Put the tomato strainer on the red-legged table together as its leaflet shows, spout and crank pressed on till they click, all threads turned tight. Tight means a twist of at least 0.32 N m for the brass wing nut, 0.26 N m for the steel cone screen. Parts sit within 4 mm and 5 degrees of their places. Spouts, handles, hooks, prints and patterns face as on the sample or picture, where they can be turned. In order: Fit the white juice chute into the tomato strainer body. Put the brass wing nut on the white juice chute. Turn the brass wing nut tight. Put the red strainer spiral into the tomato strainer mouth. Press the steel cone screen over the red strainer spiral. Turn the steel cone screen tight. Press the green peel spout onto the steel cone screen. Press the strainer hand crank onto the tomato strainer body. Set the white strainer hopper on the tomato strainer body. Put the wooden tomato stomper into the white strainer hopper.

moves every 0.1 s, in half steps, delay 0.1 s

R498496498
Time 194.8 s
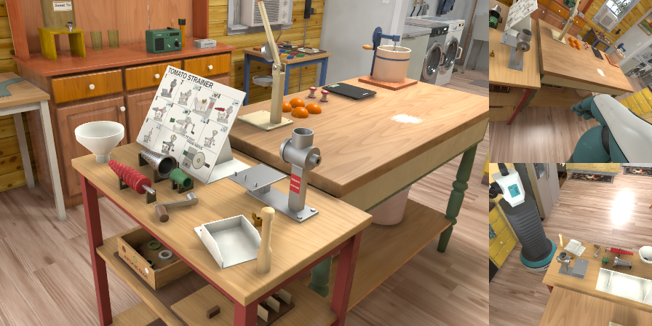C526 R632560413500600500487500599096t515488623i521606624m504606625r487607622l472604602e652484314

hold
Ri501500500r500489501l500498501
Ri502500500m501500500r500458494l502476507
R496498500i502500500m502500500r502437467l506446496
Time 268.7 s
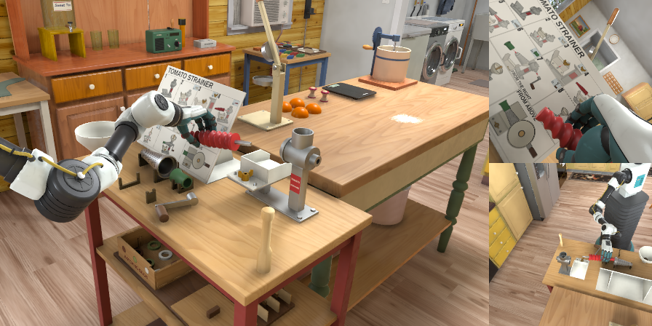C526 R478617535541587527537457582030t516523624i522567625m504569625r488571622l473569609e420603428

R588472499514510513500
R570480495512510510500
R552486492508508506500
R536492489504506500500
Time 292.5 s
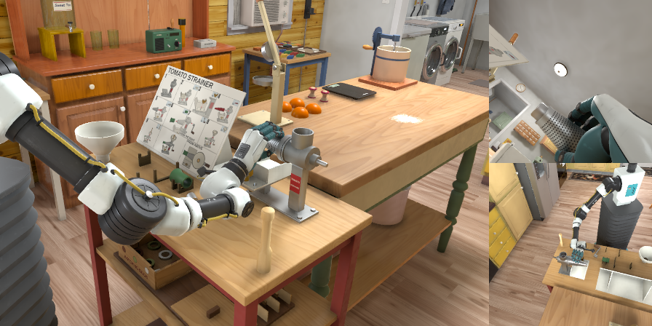C526 R525611518574515565503402520036t516519624i522570625m504571625r487572622l473571609e454605415

Rt498523494i499489497m500493498r500496499l500499500
R496494496t501500500i500499500m500499500r500499500l499500500
Rt500498500i500502500m500502500r500502500l500502500
R496496498t500497500i500504500m500504500r500505500l500504500
Rt499492500i500510500m500511500r500511500l500512500
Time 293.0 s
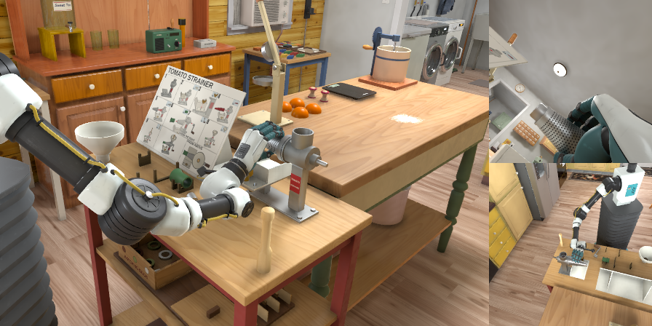C526 R525611517574515565503402519041t517516624i521572625m504573625r487574622l473572609e454605415

Rt498490500i500512500m500512500r500510500l500513500
Rt499494500i500508500m500507500
Rt499499500
R498496500496500506500t499502500
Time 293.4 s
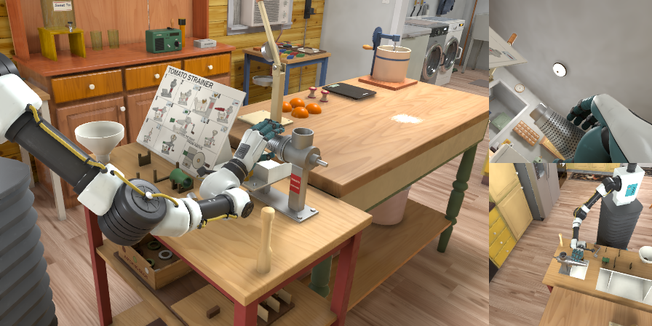C526 R525611517574515565503402519061t516508624i521583625m504584625r487584622l473586609e454605415

R500494500487500514500l499500500
R500492500479500521500
R498490500473500529500t500501500
R498492500471500533500
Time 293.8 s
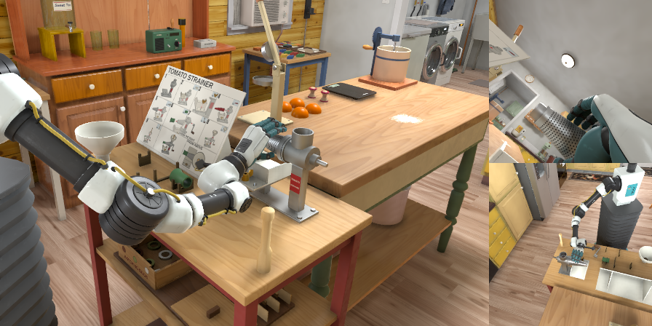C526 R525611517572531562515406529059t515509624i521583625m504584625r487584622l472586609e455602411

R496492502473500529500
R498494502477500523500
R498494502481500521500
R500492502481502519500
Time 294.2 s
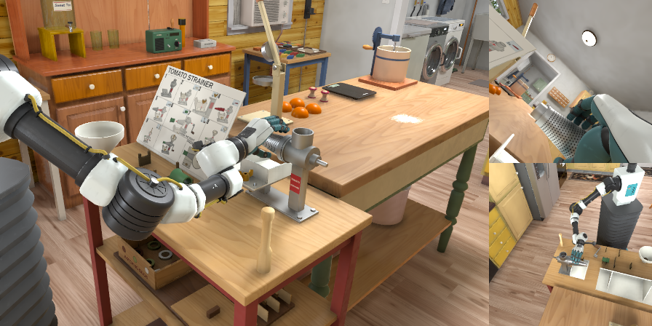C526 R525612517563556555533418547058t515510624i521583625m504584625r487584622l472586609e459595406

R500492502481502519500
R500492502483500519500
R500494502483500519500
R502494502481502519500
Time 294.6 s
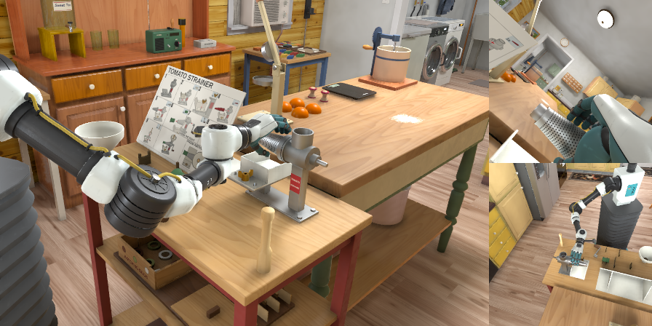C526 R525611517553571547544430556058t515510624i521583625m504584625r487584622l472586609e460594406

R502496502479502519500
R500496502477500523500
R500496502473500529500
R502496502469500531500
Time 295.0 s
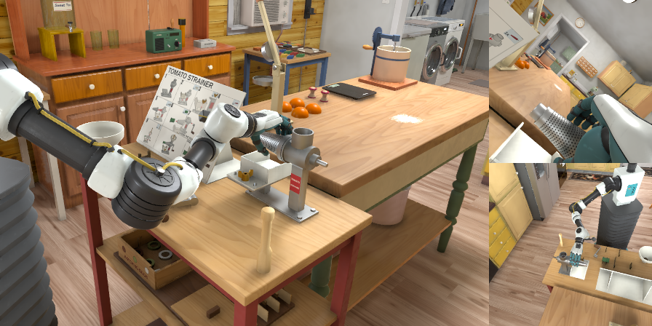C526 R525611517541585534554448566058t515510624i521583625m504584625r487584622l472586609e462592410

R502496504467500535500
R502496504465500539500
R500496504462500541500
R500498504463500539500
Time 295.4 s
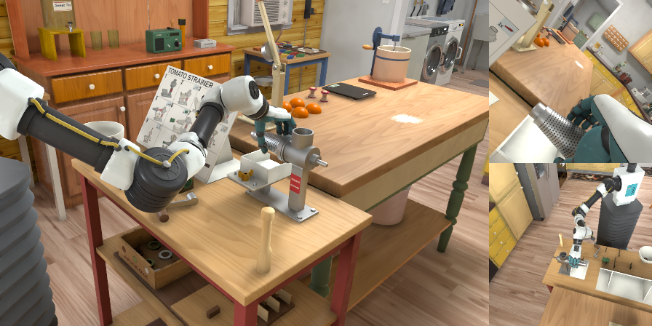C526 R525612517516598511564481574058t515510624i521583625m504584625r487584622l472586609e463594424

R500496506465500537500
R500496504467500535500
R500496502471500531500
R500496500473500525500
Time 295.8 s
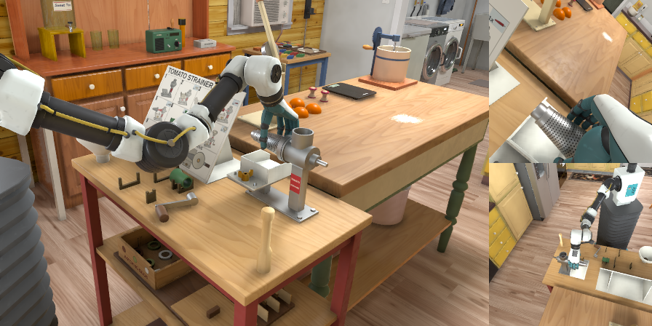C526 R525612517488598486564518575058t515510624i521583625m504584625r487584622l472586609e460590453

R498496498477500521500t500505500i500495500m500495500r500495500l500495500
R496496498488500512500
Rt500505500i500495500m500495500r500495500l500495500
Rt500504500i500495500m500495500r500495500l500495500
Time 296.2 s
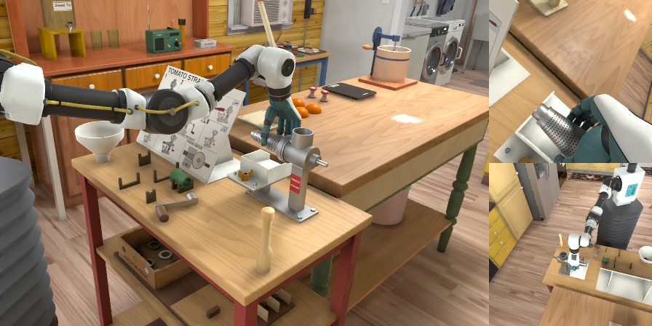C526 R525612517476593474560536572050t515514624i521579626m504579625r487580622l472581609e458576469

Rt500504500i500495500m500495500r500495500l500495500
R496494498500500500500t500504500i500495500m500495500r500494500l500495500
Rt500504500i500495500m500495500r500494500l500495500
Rt500499500i500494500m500499500r500499500l500495500
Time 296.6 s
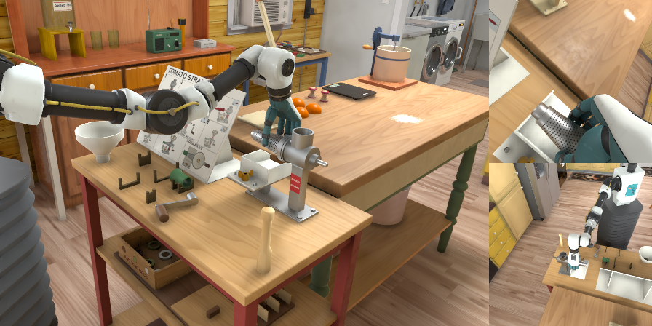C526 R525612517476593474560535572041t515517625i521574626m504574626r487575622l472575609e458576469

Rt501516497i499492498m500496498r501497499l500496500
Rt503533490i499485496m500492497r501495498
R496496496502500498500t505545482i499478493m500488496r501493498
R496494496508500490500t504543483l500497500
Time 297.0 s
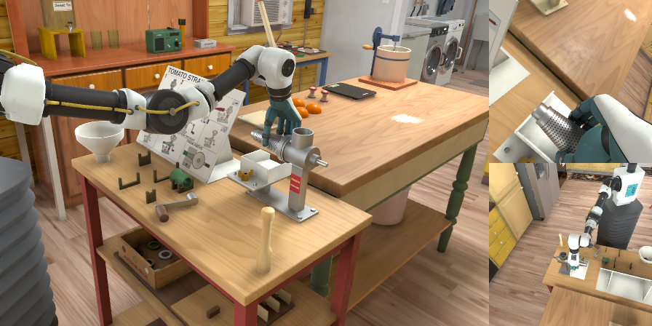C526 R525612517476593474560535572037t516520624i521571625m504572625r487573622l472572609e458576469

R496492494517502481500t504544482i499477492m500487496
R496492494523502473500
R496492492527502469500l501496500
R496492492531502467500i500477493
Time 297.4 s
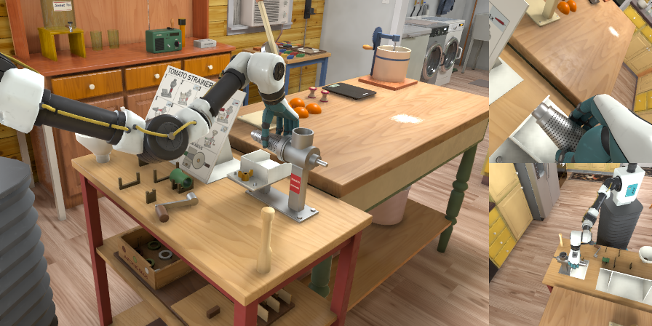C526 R525612517490599486564517575036t516520624i520571625m504572625r488573622l472572609e459587457

R494494492535502463500
R494494492537502461500
R494494492537502461500
R494494492538502459500
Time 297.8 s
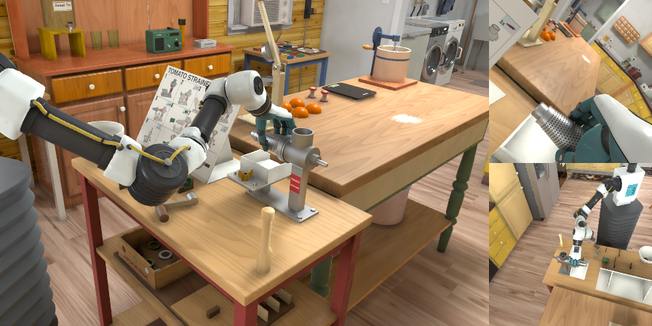C526 R525612517517598511563480575036t516520624i521571625m504572625r488573622l473572609e462594430

R494494494535502463500
R494494494531500467500
R494494494529500469500
R494494496525500473500t502543482r500494499
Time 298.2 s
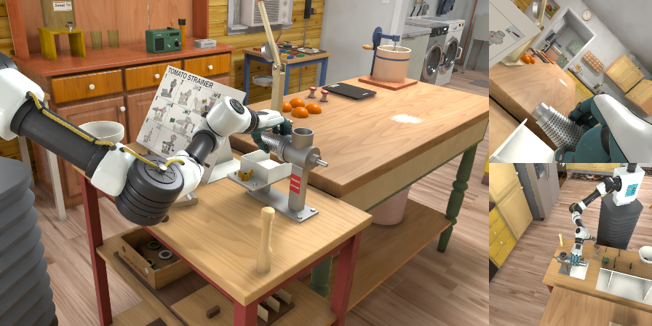C526 R525612517540585533554448567036t516520624i521571625m504572625r488573622l473572609e462592411

R494494496523500477500
R494494496521502481500
R494494496521502481500
R494494496519502479500
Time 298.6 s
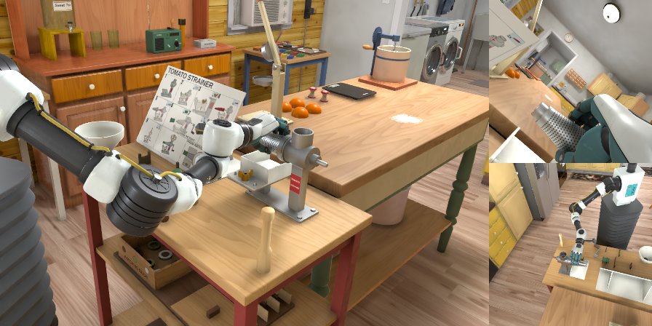C526 R525612517553571546544430557036t516520624i521571625m504572625r487573622l473572609e460594407

R494494496519500479500
R494496496521500481500
R494496494521500481500
R496496494521500479500
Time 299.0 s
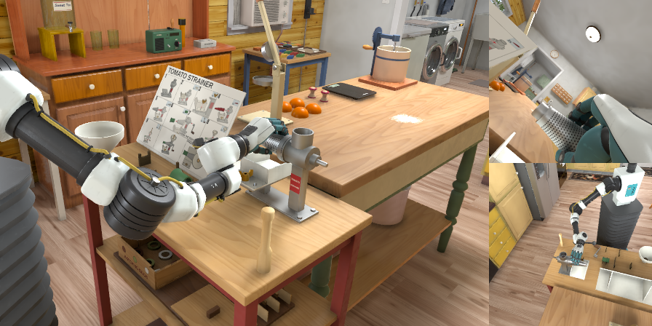C526 R525612517563555554532418546036t516520624i521571625m504572625r487573622l472572609e459595406

R496496494525500473500
R496496494531500469500
R494498494531500469500
R494498496527500473500
